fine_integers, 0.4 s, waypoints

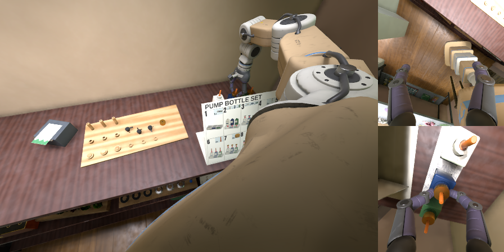R 284 -682 941, -1 1 -100, 95 -32 -1, 25, tips 0 -20 145, 0 21 146. L 355 311 1280, 0 0 -100, 0 -100 0, 126, tips 0 75 146, 0 -74 147. Base. Head -48 53. Camera 65 -57 1466, 40 -44 -80, -74 -67 0
28423,-68231,94124,-25485,-18207,54,2451,0,-1961,14472,0,2150,14596,35522,31074,128003,-31412,-19,31,12610,0,7455,14602,0,-7403,14656,0,0,0,-8394,9305

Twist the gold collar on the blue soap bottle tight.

28433,-68218,94138,-25495,-18178,62,3108,0,-2400,14500,0,2560,14623,35489,31058,128017,-31426,-18,46,12610,0,7455,14602,0,-7403,14656,-13,-11,-1,-8394,9302
